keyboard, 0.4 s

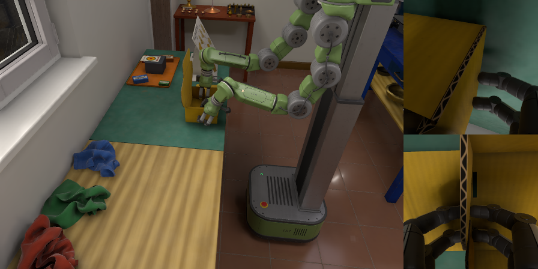R 32 871 1422, -5 100 1, -11 0 -99, 0, tips 18 -10 130, 18 6 130, -18 7 130, -18 -8 130. L 15 845 1194, -43 85 30, -11 28 -95, 13, tips 18 16 128, 18 -13 129, -18 -16 129, -18 10 125. Base. Camera 877, 1 62 78, 100 -2 0

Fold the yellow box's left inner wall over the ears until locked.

R> r2 L> r3 w2 k12 j2 z5 thumb 0 12 5 index 0 -15 9 middle 0 -19 13 ring 0 9 3
